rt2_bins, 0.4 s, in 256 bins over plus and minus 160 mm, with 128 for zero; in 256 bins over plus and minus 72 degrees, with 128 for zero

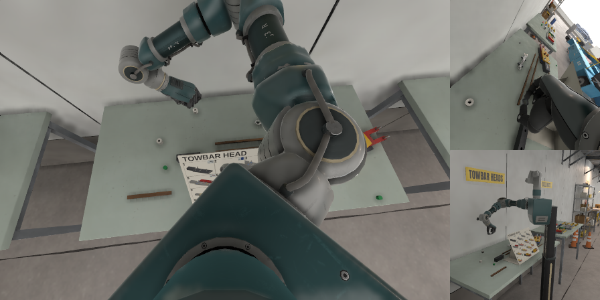R 447 -251 220, -1 0 -100, -71 -71 1, 5, tips 18 32 106, 18 60 108, 7 45 63, -10 42 56, -22 42 51. Base. Head -49 69. Camera 91 -47 735, 23 -27 -93, -76 -65 0

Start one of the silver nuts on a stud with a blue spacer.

0 128 128 128 128 128 128 255 127 129 127 129 127 127 128 128 127 128 128 128 128 128 128 128 128 128 128 128
